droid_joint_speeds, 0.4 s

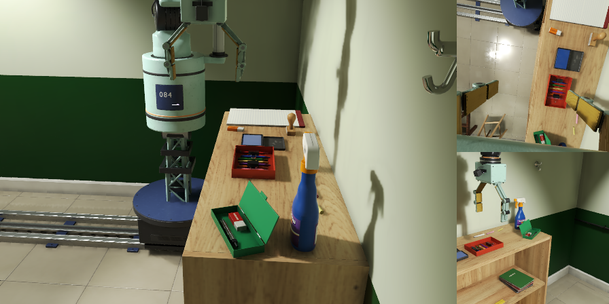R joints -18 34 103 0 43 18, 744 238 238, 0 0 -100, 0 100 0, 176. Torso joints 164. Camera 1898 377 488, -92 -6 -38, -6 100 1

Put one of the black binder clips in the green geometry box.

[-0.06, 0.04, -0.02, 0.00, -0.03, 0.06, 0.23, 0.000]
